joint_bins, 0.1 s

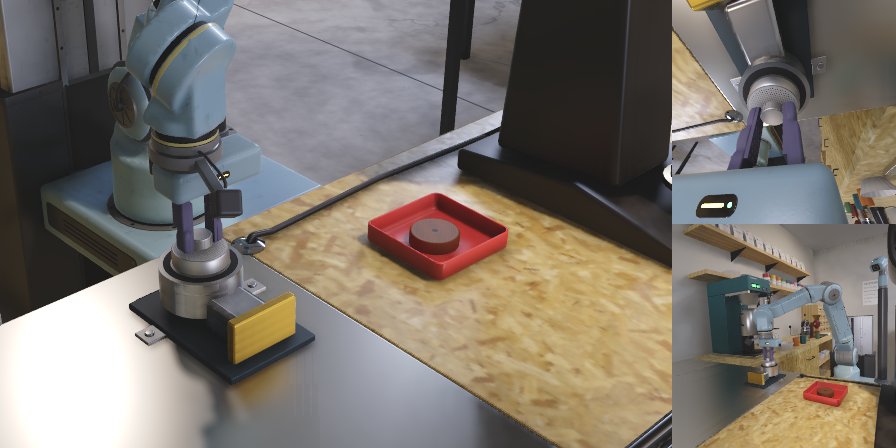R joints 3 28 -44 93 -2 80 109, 477 -272 1016, 0 0 -100, -5 -100 0, 23. Torso joints 440. Camera 1244 -851 1597, -60 62 -51, 70 71 3

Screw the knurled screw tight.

127 128 126 129 129 128 134 122 128
